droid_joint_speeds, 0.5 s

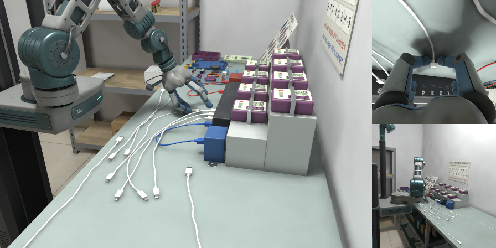R joints 42 -110 35 114 21 10 -4, 455 251 826, 44 16 -88, 34 88 33, 89, tips 0 -23 158, 23 0 157, 0 84 158, -84 0 158. Torso joints 576. Base. Camera 743 -795 1276, -26 86 -44, 96 28 -1

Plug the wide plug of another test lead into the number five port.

[-0.03, 0.06, -0.21, -0.02, -0.04, 0.26, -0.10, 0.58, 0.000, 0.000, 0.000, 0.000, 0.000, 0.000, 0.000, -0.039, -0.001, 0.038, 0.000, -0.001, 0.000, 0.000, 0.000, 0.000]
